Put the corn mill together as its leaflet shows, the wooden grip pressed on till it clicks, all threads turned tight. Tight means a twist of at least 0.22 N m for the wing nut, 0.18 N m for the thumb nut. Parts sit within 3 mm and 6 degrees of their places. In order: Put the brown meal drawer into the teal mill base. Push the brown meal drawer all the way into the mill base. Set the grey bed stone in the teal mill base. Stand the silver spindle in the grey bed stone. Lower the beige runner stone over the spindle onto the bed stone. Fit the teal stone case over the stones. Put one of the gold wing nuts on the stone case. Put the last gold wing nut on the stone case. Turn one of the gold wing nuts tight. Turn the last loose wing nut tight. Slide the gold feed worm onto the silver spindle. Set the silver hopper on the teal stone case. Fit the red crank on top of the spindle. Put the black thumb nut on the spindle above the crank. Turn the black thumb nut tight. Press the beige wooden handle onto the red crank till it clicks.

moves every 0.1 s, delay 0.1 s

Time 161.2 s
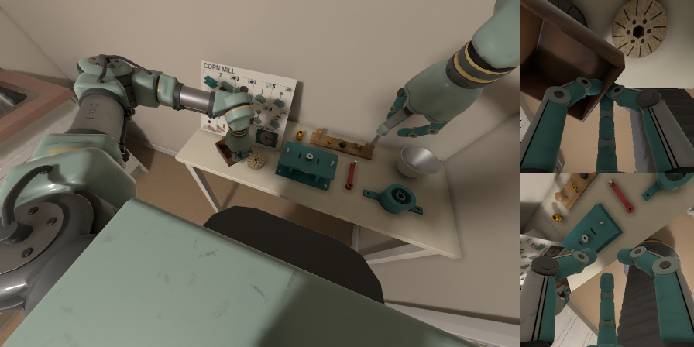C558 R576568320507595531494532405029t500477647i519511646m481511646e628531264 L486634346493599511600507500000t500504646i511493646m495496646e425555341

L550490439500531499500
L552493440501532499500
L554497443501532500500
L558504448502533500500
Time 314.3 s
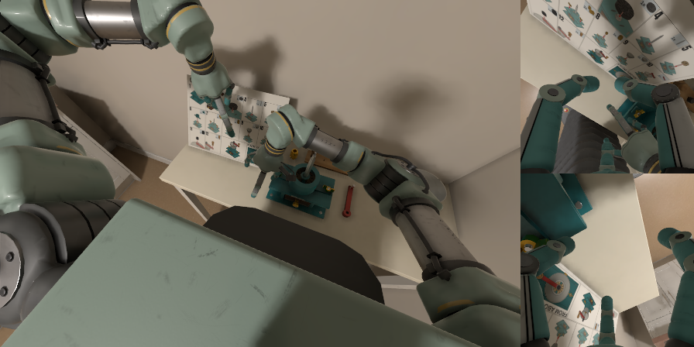C558 R503631324475597494406474479115t500444649i561535647m439535647e578587293 L474586362507595532566472570078t500519646i517490647m410448634e402527326

hold
hold
hold
hold
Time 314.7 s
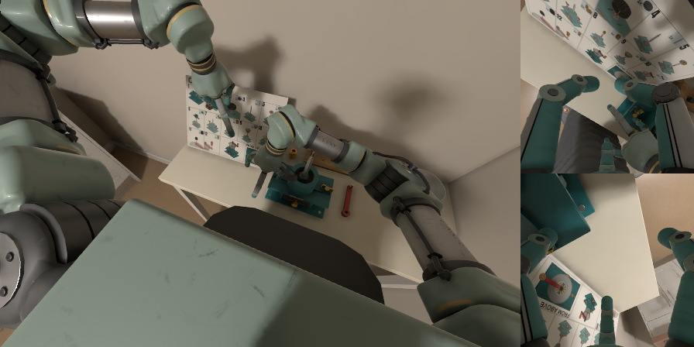C558 R502631324474596494406474479124t500430647i561535647m439535647e578587293 L474586362506595531566472570078t500519646i517490647m410448634e402527326

R500498499
R500498499
hold
hold
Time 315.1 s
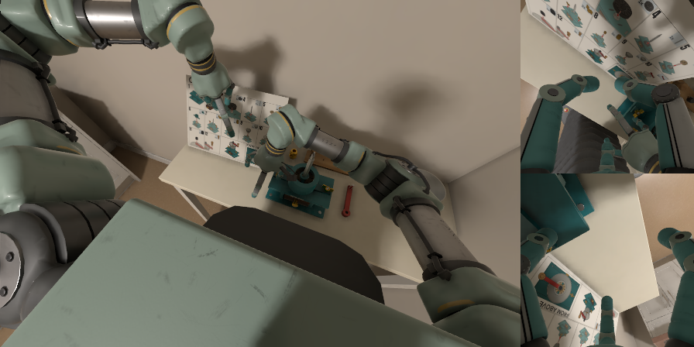C558 R502631324474596494406474479124t500430647i561535647m439535647e578587293 L474586362506595532566472570078t500519646i517490647m410448634e402527326

hold
hold
R499499500
R498499501
R497499503
